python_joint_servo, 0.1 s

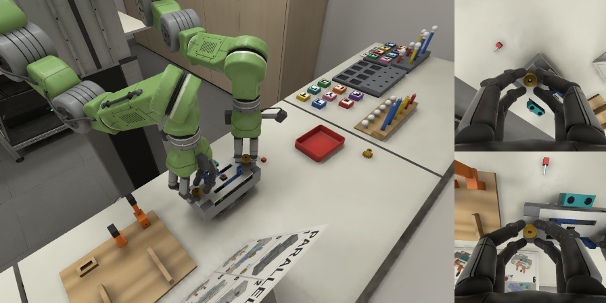R joints -21 15 22 79 111 158 37, 517 -33 110, 0 0 -100, -9 100 0, 12, tips 19 -14 146, 18 14 147, -18 14 147, -18 -14 146. L joints -9 -12 80 33 136 126 -82, 517 129 110, 0 0 -100, 70 -72 0, 12, tips 19 14 147, 18 -14 147, -18 -14 147, -18 14 147. Torso joints 747. Base. Camera 857 -203 582, -56 45 -69, 66 75 -6
right.servo_j([-0.364, 0.270, 0.380, 1.381, 1.941, 2.752, 0.643])
right.gripper.move(0.012)
right.move_thumb(0.019, -0.014, 0.146)
right.move_index(0.018, 0.014, 0.147)
right.move_middle(-0.018, 0.014, 0.147)
right.move_ring(-0.018, -0.014, 0.146)
left.servo_j([-0.156, -0.211, 1.399, 0.577, 2.367, 2.201, -1.423])
left.gripper.move(0.012)
left.move_thumb(0.019, 0.014, 0.147)
left.move_index(0.018, -0.014, 0.147)
left.move_middle(-0.018, -0.014, 0.147)
left.move_ring(-0.018, 0.014, 0.147)
torso.move(0.747)
base.move(0.000, 0.000, 0.000)

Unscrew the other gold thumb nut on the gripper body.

right.servo_j([-0.363, 0.307, 0.296, 1.437, 1.924, 2.772, 0.978])
right.move_index(0.018, 0.014, 0.146)
right.move_middle(-0.018, 0.013, 0.146)
left.servo_j([-0.159, -0.228, 1.444, 0.524, 2.393, 2.152, -1.818])
left.move_thumb(0.018, 0.014, 0.147)
